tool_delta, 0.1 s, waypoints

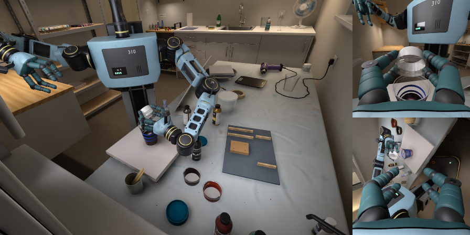R -484 227 602, 70 71 -2, -71 70 2, 48, tips 18 -32 131, 19 32 131, -19 32 131, -19 -32 131. L -146 385 598, -70 -22 68, 70 0 71, 45, tips 19 30 131, 19 -32 131, -19 -33 131, -19 32 131. Base. Camera 602, -3 57 82, 100 6 0

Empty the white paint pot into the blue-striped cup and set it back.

R500500500500500500501r500499500 L499500500500500500486t500494499i500511498m500511499r500490499 B500500500
